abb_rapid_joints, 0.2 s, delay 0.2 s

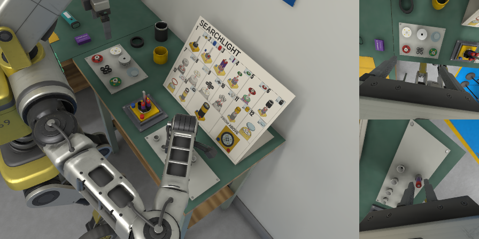R joints 93 78 -105 129 -97 81 -90, 322 -298 51, 0 0 -100, -62 -79 0, 26. L joints 115 63 -90 133 -67 99 -108, 295 215 216, 0 0 -100, 0 -100 0, 110. Torso joints 357. Base. Camera 89 -610 860, 32 46 -83, 87 -49 6
T_ROB_R: MoveAbsJ [92.7,77.8,-104.5,129.1,-96.9,80.7,-90.0], vmax, fine, tool0;
T_ROB_R: g_MoveTo 25.7;
T_ROB_L: MoveAbsJ [114.6,63.2,-89.6,133.0,-66.5,98.5,-108.3], vmax, fine, tool0;
T_ROB_L: g_MoveTo 110.0;
Set_torso [357.1];
Set_base [0.0,0.0,0.0];

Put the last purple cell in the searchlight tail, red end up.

T_ROB_R: g_MoveTo 8.7;
